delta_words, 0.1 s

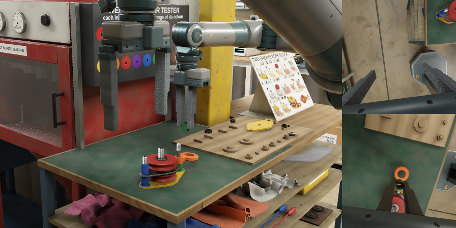R 49 336 1202, 0 100 0, 82 0 -57, 23. L -57 192 738, 0 100 0, 58 0 81, 128. Base. Camera 474, 0 25 97, 100 -2 0

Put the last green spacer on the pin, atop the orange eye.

R left 20 down 10 near 36 tipaway 0 close 8 L right 0 tipaway 0 B500500500
